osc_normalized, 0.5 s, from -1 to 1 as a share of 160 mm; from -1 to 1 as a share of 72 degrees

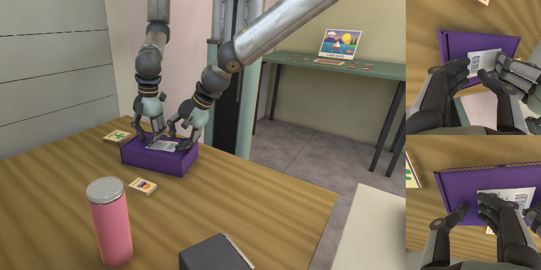R 355 -141 79, 3 -8 -100, -2 100 -8, 14, tips 0 -16 145, 23 15 147, 0 16 147, -23 15 147. L 350 -34 92, 1 -49 -87, 2 -87 49, 14, tips 0 17 145, 23 -15 146, 0 -15 146, -23 -15 146. Base. Camera 986 282 464, -84 -31 -45, -35 94 2

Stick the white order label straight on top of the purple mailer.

[0.008, 0.010, 0.052, 0.000, 0.000, 0.000, 0.73, 0.000, 0.000, 0.000, 0.000, 0.000, 0.000, 0.000, -0.011, 0.005, 0.000, 0.000, 0.000, 0.000, 0.070, 0.052, 0.000, 0.000, 0.000, 0.77, 0.000, 0.000, 0.000, 0.000, 0.000, 0.000, 0.000, 0.000, 0.000, 0.000, 0.000, 0.000, 0.000, 0.000, 0.000]
